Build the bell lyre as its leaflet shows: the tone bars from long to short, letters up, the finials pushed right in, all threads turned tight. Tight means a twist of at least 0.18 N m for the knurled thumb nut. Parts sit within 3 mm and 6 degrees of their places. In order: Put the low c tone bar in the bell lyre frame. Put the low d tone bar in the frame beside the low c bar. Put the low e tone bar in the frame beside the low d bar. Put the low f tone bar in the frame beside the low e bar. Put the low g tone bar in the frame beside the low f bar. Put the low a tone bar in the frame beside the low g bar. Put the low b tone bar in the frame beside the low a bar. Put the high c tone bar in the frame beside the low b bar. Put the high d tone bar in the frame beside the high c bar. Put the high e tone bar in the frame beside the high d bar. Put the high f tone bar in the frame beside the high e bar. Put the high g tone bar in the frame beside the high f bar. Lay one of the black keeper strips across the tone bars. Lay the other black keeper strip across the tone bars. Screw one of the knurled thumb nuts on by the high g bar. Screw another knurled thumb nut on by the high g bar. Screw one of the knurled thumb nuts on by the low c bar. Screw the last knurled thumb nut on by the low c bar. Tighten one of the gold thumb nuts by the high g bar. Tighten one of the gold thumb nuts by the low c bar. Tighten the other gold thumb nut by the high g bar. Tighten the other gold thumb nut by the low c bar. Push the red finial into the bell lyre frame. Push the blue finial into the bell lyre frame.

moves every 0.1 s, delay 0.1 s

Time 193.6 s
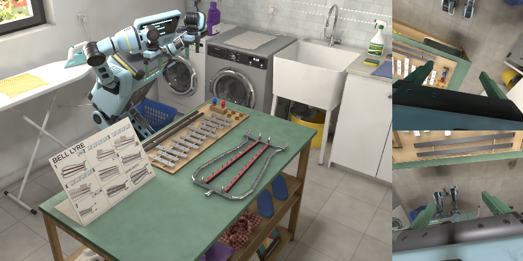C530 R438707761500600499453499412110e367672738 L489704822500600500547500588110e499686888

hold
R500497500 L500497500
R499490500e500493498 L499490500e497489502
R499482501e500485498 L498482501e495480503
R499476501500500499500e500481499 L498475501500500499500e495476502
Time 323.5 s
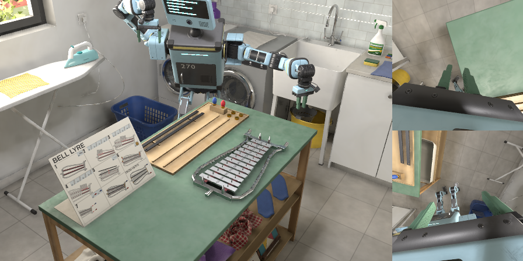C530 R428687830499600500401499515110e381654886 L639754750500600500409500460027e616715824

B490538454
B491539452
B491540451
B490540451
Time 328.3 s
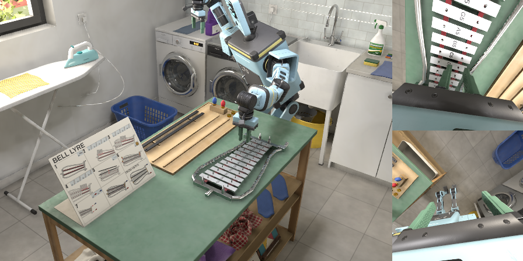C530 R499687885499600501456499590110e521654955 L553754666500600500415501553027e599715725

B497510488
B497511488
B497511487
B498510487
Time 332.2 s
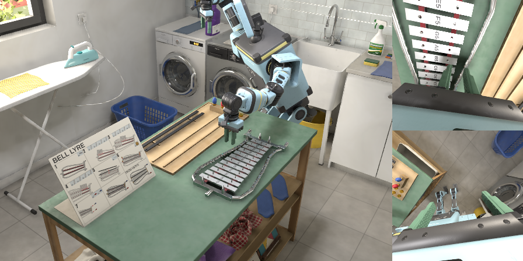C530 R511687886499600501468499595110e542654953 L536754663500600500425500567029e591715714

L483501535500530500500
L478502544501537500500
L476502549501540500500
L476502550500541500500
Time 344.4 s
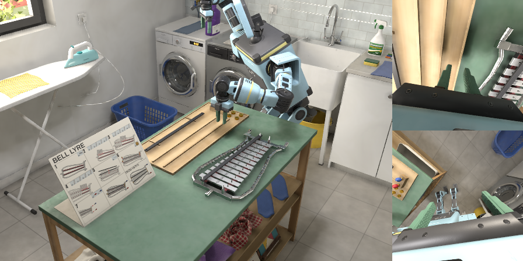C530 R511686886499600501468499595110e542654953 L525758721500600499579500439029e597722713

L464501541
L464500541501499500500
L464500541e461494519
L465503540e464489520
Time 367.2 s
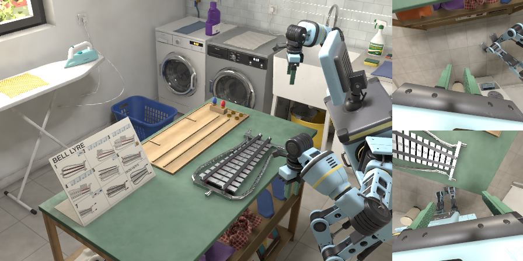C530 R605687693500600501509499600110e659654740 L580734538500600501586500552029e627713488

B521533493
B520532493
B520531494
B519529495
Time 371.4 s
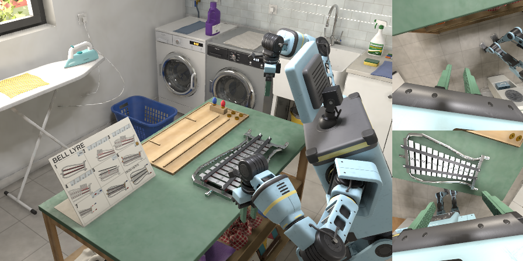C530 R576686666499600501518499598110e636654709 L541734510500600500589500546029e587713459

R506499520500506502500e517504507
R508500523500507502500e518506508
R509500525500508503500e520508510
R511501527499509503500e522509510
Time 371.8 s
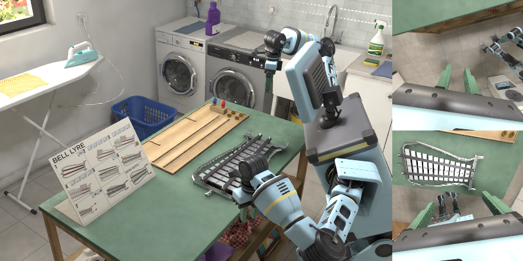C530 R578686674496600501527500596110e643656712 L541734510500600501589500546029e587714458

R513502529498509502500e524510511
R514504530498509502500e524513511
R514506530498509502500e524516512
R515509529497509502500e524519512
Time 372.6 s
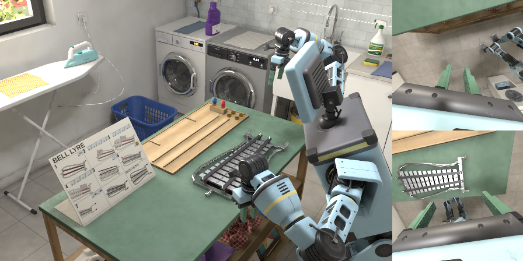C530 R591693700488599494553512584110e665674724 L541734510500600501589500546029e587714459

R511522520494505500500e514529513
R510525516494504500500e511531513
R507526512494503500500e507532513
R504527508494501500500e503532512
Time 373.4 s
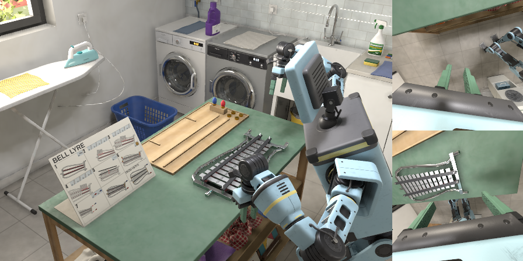C530 R595715710487596476558527577110e668701735 L541734510500600501589500546029e587713459

R491523489497494499500e482527509
R489521486499493499500e478524508
R488519484500493498500e476519507
R488516483501493498500e475515505
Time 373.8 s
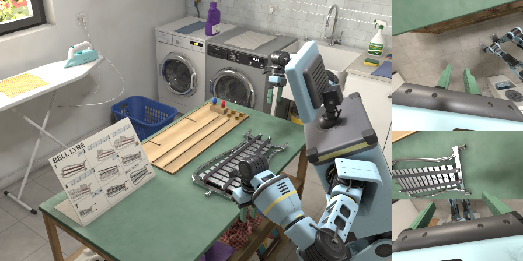C530 R592723706490595472553529580110e662709738 L541734510500600500589500546029e587713458

R488513482501492499500e475512504
R488512482502491499500
R489510482504491499500
R489508482505492500500
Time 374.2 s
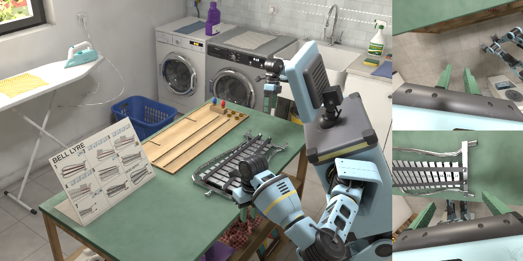C530 R587729698496596473543526586110e650715739 L541733510500600500589500546029e587713459

R490506483505493500500e476499500
R492505484505493500500
R493503485506493500500e482487499
R493504487506493500500e487481498 Le500500499
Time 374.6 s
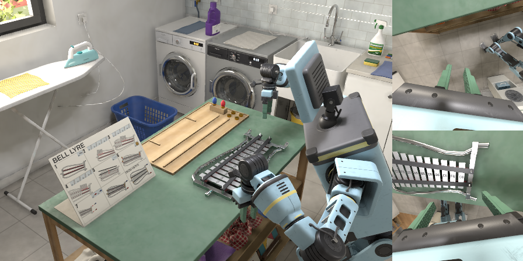C530 R582733690499598481532518593110e636716739 L541733510500600500589500546029e587713458

R494502489507494500500e488482498 Le500500499
R496502490506495500500e486489497 Le499500500
R496501492506495500500e486492496
R497500494505496500500e489493497
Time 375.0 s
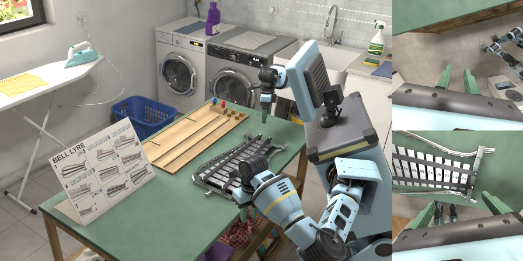C530 R580734685500600491524509597110e630710737 L541734510500600500589500546029e587713459

R497500494505497501500e490493497
R498500495504497501500e493494498
R498500497503498500500e495493498
R499500498502499500500
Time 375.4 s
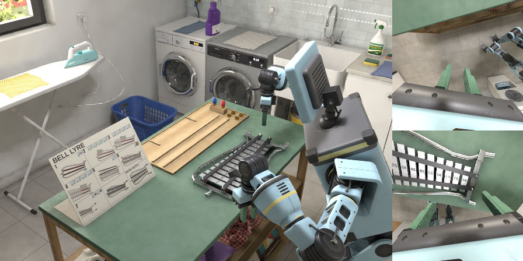C530 R579734683500600498519502598110e627707736 L541733510500600501589500546029e587714459

R500500498502499500500
R500500499
hold
hold
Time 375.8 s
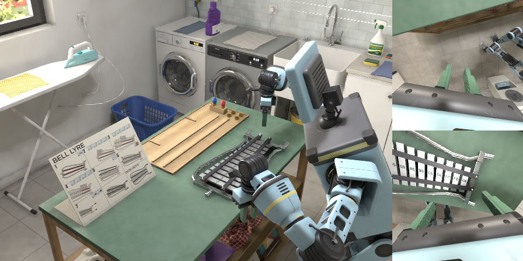C530 R578734682500600500518500598110e626707736 L541734510500600500589500546029e587714459

R498503511500504500460
R496507524500508500460
R493511536500513500460
R492513544500516500460
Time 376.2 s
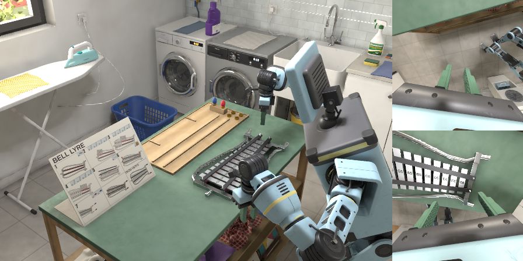C530 R577736689500600500526500597079e631709737 L541734510500600501589500546029e587714459

R491513548500517500462
R491514548501517500500
R491514548501517500500
R491514548501517500500
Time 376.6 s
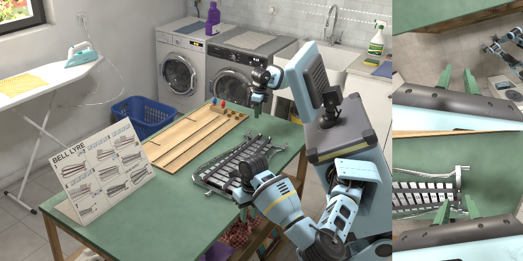C530 R573741707500600500547500588034e638712739 L541733510500600501589500546029e587714459

R491514548501517501500
R491514548501517501500
R491514548501518500500
R490514547501518500500
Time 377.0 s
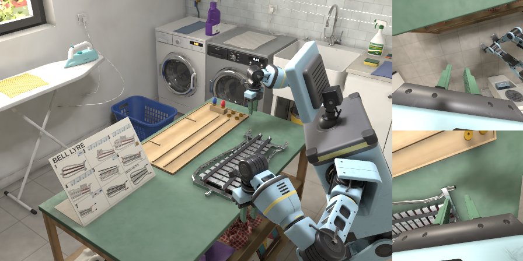C530 R569747728500600500568500574034e642715739 L541734510500600501589500546029e587714459

R490514547501517500500e494499500
R490514548501517500500e492499500
R490514547501517501500e488499500
R491517546501517501500
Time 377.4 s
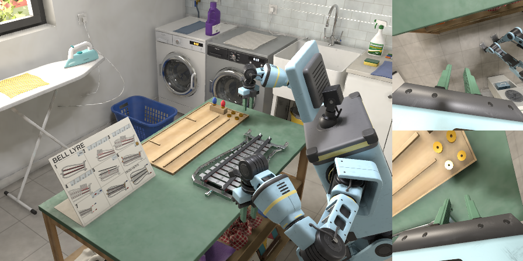C530 R565754751501600499586500551034e638715739 L541734510500600500589500546029e587714459

R491523542501517501500
R493530535501517500500
R495530523501514500500
R497524512501510500500
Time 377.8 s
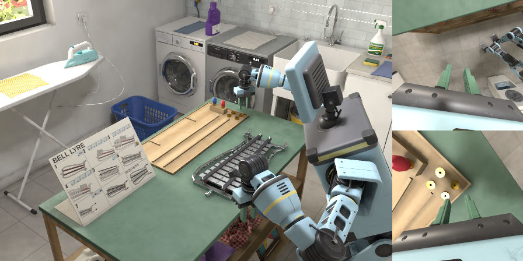C530 R561764768501600499596500527034e631717738 L541733510500600500589500546029e587714459

R498514504501506501500
hold
hold
R499500500
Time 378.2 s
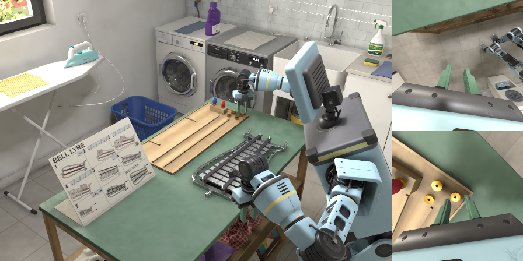C530 R561770769500600500598500520034e631718738 L541734510500600500589500546029e587714459

R499501500
R497505501500501500500
R495510502500502499500
R496513501
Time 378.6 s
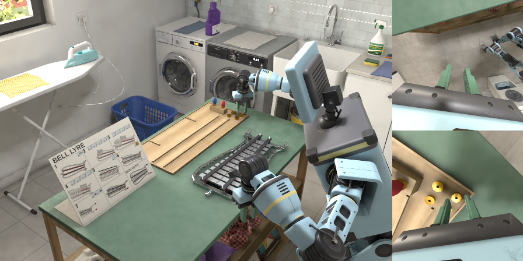C530 R560772770500600500598500519034e629718737 L541733510500600500589500546029e587714459

R498513500
R500510500
R501506500
R500503500
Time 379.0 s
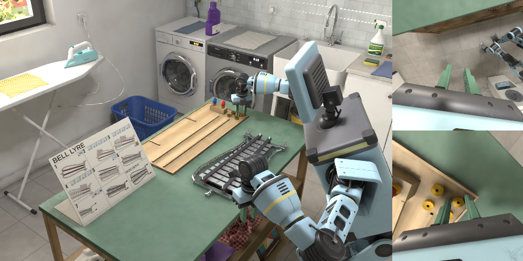C530 R559776770501600500598499519034e628720737 L541734510500600500589500546029e587714459

hold
hold
hold
R500500500500500501486
hold
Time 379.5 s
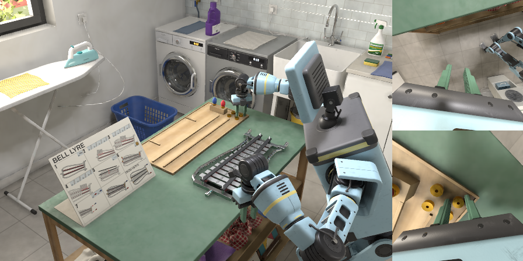C530 R559776770500600500598500519034e628720737 L541734510500600500589500546029e587714459

R500500500500500500500
R500500500
R500496500
R500489500500500500492
R500478499500496500500
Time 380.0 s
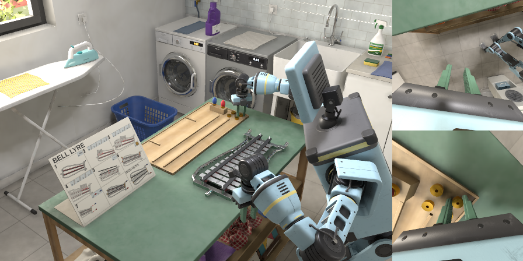C530 R559775770500600500598500519025e629719737 L541734510500600500589500546029e587714459

R501466497500490500500
R503462487499483500500
R507468470499476500500
R511479458500471500500
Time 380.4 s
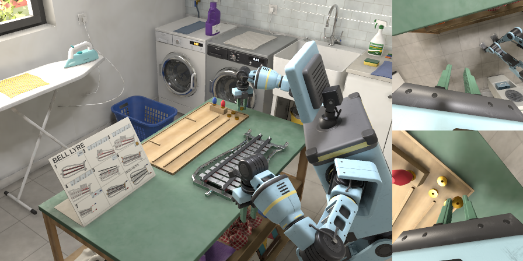C530 R560763767500600500595500533025e630717738 L541734510500600500589500546029e587714459

R513490451499470500500
R514498447499470499500
R514501446499471499500
R514501446499471499500
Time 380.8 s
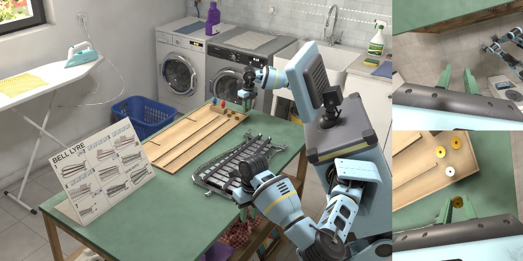C530 R566757744500600501567499574025e643716739 L541734510500600500589500546029e587714459

R514501446498470500500
R514501446498470500500
R514500446499470500500
R513501448499470499500
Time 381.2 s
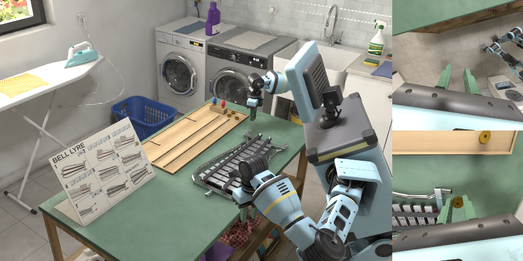C530 R573757722499600501529500596025e646716739 L541733510500600500589500546029e587714459

R512502452499470499500
R510505462499473500500e496497500
R506509477499479500500
R502509490499487499500
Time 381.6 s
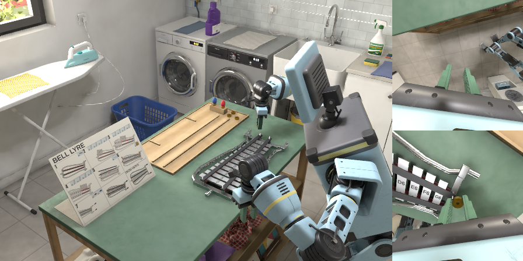C530 R577758705499600501492499600025e645716739 L541733510500600500589500546029e587713459

R500506497499494500500
R500501500
R501500501500500500500
R500499500
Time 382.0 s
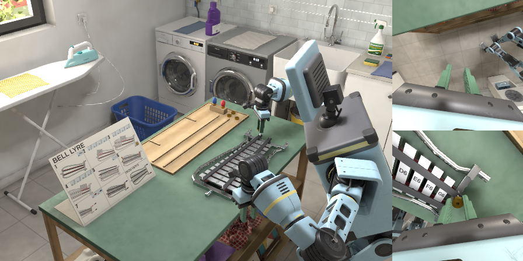C530 R578761702499600500479500598025e645716739 L541734510500600500589500546029e587713458

hold
R500501500
R500503500
R500505499
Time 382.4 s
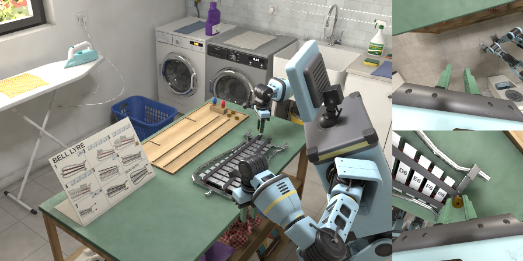C530 R578761702500600500479500598025e645716739 L541734510500600500589500546029e587713458

R500505499
R500505500
R500506500
R500506500
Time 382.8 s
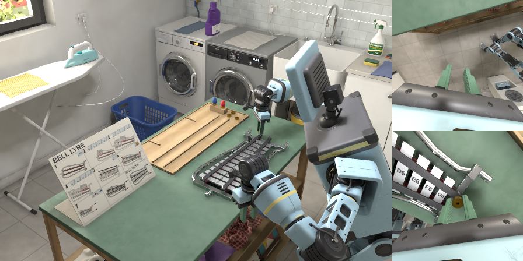C530 R578763702500600500479500598025e645716739 L541734510500600500589500546029e587713458

R500500500
hold
hold
hold
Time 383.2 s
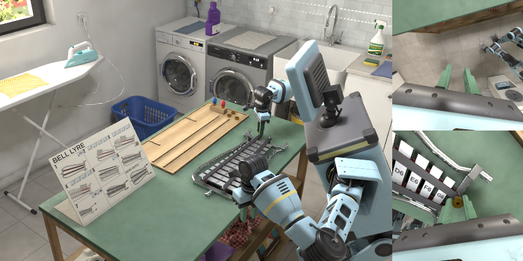C530 R578764702500600500479500598025e645717739 L541734510500600500589500546029e587713458

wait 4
R500501500
hold
R500501501
R499500501
R499500500
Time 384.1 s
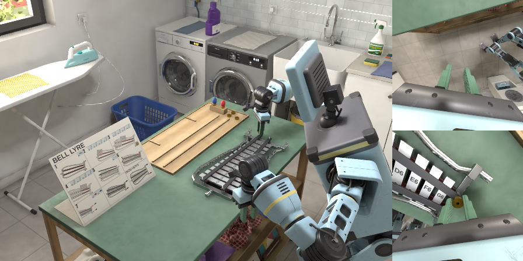C530 R578764702500600500479500598025e645717739 L541734510500600500589500546029e587713458

hold
R500500500
R500501500
R500502500
R500504500
R500505500
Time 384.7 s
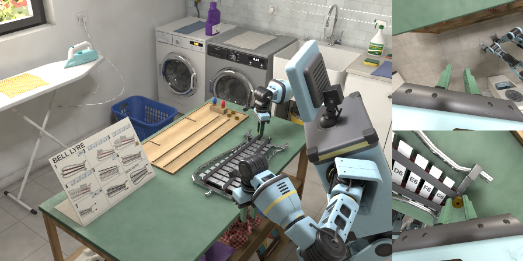C530 R578764702500600500479500598025e645717739 L541734510500600500589500546029e587713458

R500504500
R499503500
R499502500
hold
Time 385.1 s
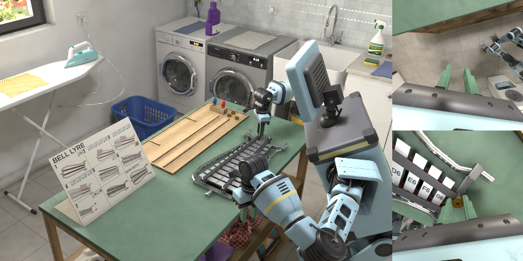C530 R578766702500600500479500598025e645717739 L541733510500600501589500546029e587713458

hold
R499502500500523500500
R499502500500546500500
R499502500500555500500
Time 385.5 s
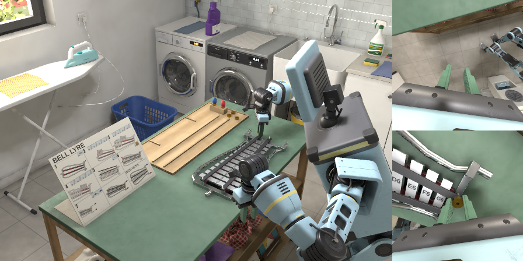C530 R578766702500600500502500600025e645717739 L541734510500600500589500546029e587713458

R499502500501557500500
R499502499501557500500
R499502499500556500500
R499502499500556500500
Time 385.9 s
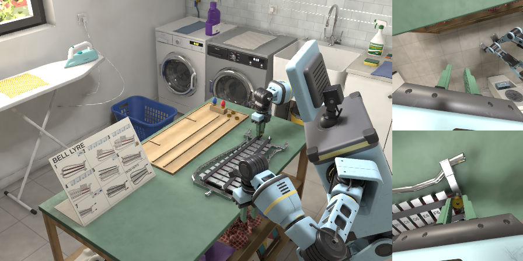C530 R578766703500600500582500558025e645717739 L541733510500600500589500546029e587713458

R499502499500557500500
R499502498500556500500
R498502498500556500500
R498502498500557500500
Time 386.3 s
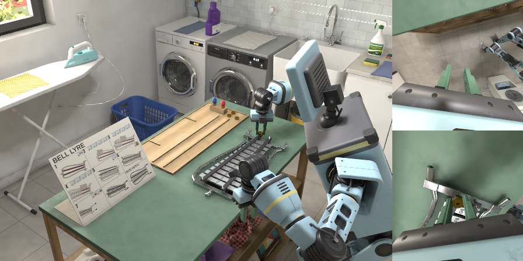C530 R578766703500600500599500488025e645718739 L541733510500600500589500546029e587713458

R498502498500556500500e499498501
R497502499501556501500
R497502499501556501500
R497502499500557501500
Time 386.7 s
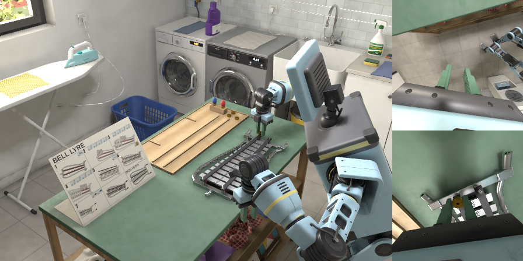C530 R579766702500600501558500418025e645717739 L541733510500600500589500546029e587713458

R497502499500556501500
R497502499500556501500
R496502500500557501500
R496501500501557500500
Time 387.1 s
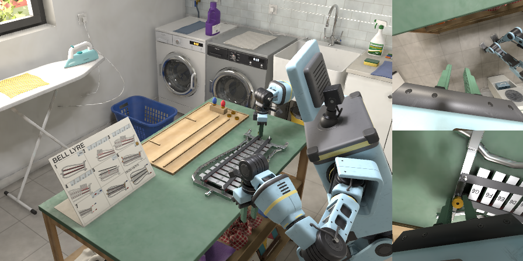C530 R579766702500600500468500405025e646717739 L541733510500600501589500546029e587713458

R496501500501553500500
R497501500501533501500
R497501501500512501500
hold
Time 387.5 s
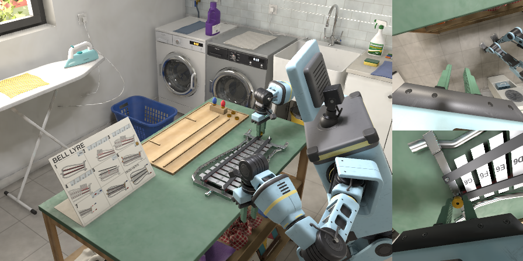C530 R579766702500600500427500432025e645718739 L541733510500600501589500546029e587713458

hold
R499500500500500500500
hold
hold
hold
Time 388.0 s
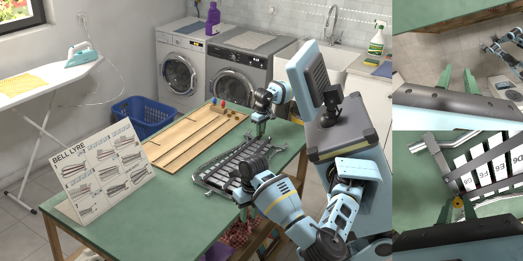C530 R579766702500600500426500432025e645718739 L541733510500600500589500546029e587713458

R500500500
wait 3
R500500500500500500510
R500500500500500500508
hold
hold
